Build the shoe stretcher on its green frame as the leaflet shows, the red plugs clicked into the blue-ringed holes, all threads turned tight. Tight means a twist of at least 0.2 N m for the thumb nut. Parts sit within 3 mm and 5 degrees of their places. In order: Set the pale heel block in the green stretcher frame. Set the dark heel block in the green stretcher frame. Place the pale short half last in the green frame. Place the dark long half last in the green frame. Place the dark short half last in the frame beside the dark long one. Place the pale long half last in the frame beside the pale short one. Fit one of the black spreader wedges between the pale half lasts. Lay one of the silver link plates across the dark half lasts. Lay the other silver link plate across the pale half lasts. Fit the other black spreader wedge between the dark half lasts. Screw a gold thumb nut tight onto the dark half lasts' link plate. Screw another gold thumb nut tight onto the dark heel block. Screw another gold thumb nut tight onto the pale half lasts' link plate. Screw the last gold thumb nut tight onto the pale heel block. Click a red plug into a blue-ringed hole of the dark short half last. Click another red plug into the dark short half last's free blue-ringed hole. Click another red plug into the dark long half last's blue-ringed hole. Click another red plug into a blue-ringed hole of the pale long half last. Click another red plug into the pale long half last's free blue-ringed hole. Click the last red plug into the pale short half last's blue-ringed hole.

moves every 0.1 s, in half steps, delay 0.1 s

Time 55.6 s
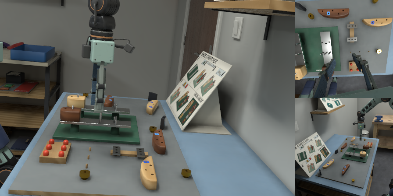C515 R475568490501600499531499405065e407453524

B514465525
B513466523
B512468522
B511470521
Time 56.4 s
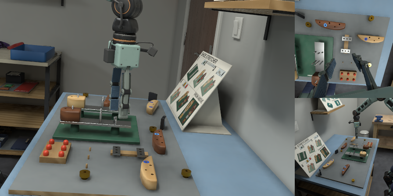C515 R491568482501600500543499410065e419453507

B505486509
B503490507
B502495504
hold
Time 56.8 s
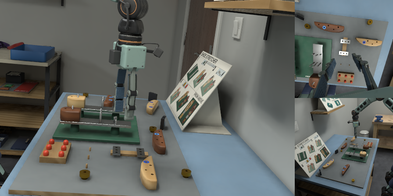C515 R493568480501600500545499410065e422453504

hold
hold
hold
R507506487500488500500
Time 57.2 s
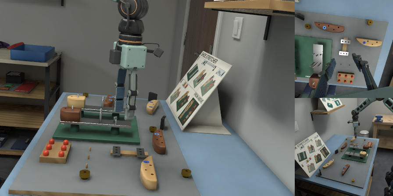C515 R493568481501600500545499410065e422453504

R517512473500472500495
R529522448500450500500
R540530428500430500491
R548538412500414500500
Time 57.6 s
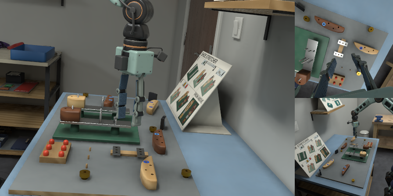C515 R500572471501600500573499432055e426462496

R551542406499408498500
R548540412499416498497
R542536427499428498496
R534532445499444498500
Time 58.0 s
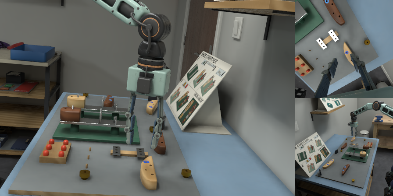C515 R510581452500600500599500487051e431485483

R524528460499460498500
R514522476498478496500
R508518489499490498500
R504510498
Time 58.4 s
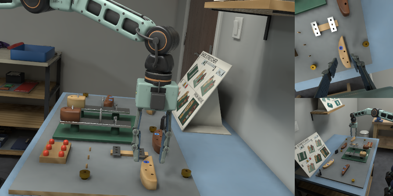C515 R513586446501600500600499507051e433499481

R503508501
R502502499499500498500
R500502500
R500500500
